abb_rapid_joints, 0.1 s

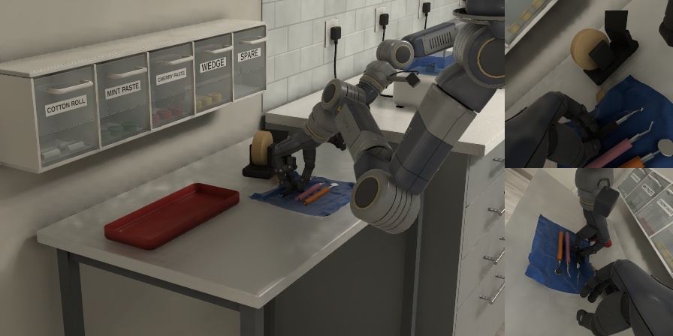R joints 61 83 -107 110 84 -33 -14, 446 -122 938, 11 7 -99, 50 86 12, 17, tips 15 31 124, 24 62 125, 6 63 125, -10 40 66, -21 39 60. L joints 24 34 -67 99 7 -82 43, 499 43 883, 1 0 -100, -100 10 -1, 7, tips 15 -34 124, 24 -56 125, 6 -57 125, -10 -42 56, -22 -42 51. Torso joints 607. Base. Camera -152 1496 1443, 44 -84 -31, -89 -46 -1
T_ROB_R: MoveAbsJ [61.2,83.0,-106.7,109.7,83.7,-33.2,-13.9], vmax, fine, tool0;
T_ROB_R: g_MoveTo 16.6;
T_ROB_R: Set_thumb [15.0,31.0,124.5];
T_ROB_R: Set_index [23.7,62.4,125.2];
T_ROB_R: Set_middle [6.5,62.8,125.1];
T_ROB_R: Set_ring [-9.6,40.5,65.7];
T_ROB_R: Set_little [-21.4,39.0,59.6];
T_ROB_L: MoveAbsJ [24.3,33.7,-67.4,98.6,6.7,-82.2,42.8], vmax, fine, tool0;
T_ROB_L: g_MoveTo 7.5;
T_ROB_L: Set_thumb [15.2,-34.1,124.2];
T_ROB_L: Set_index [23.8,-56.4,125.1];
T_ROB_L: Set_middle [6.1,-56.8,125.2];
T_ROB_L: Set_ring [-9.9,-41.9,56.2];
T_ROB_L: Set_little [-21.7,-41.5,51.3];
Set_torso [607.3];
Set_base [0.0,0.0,0.0];

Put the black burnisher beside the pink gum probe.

T_ROB_R: MoveAbsJ [61.2,82.9,-106.8,109.6,83.7,-33.1,-14.0], vmax, fine, tool0;
T_ROB_R: g_MoveTo 16.5;
T_ROB_R: Set_thumb [15.2,30.3,124.3];
T_ROB_R: Set_index [23.7,62.2,125.1];
T_ROB_R: Set_middle [6.5,63.7,124.8];
T_ROB_R: Set_ring [-9.6,40.4,65.8];
T_ROB_R: Set_little [-21.2,39.1,59.7];
T_ROB_L: MoveAbsJ [25.2,33.4,-68.8,98.1,6.4,-81.0,43.3], vmax, fine, tool0;
T_ROB_L: g_MoveTo 0.0;
T_ROB_L: Set_thumb [16.2,-48.4,119.7];
T_ROB_L: Set_index [22.5,-49.9,122.5];
T_ROB_L: Set_middle [6.0,-49.0,121.4];
T_ROB_L: Set_ring [-10.4,-41.5,56.7];
T_ROB_L: Set_little [-21.1,-40.6,52.0];
Set_base [-0.1,0.2,0.0];
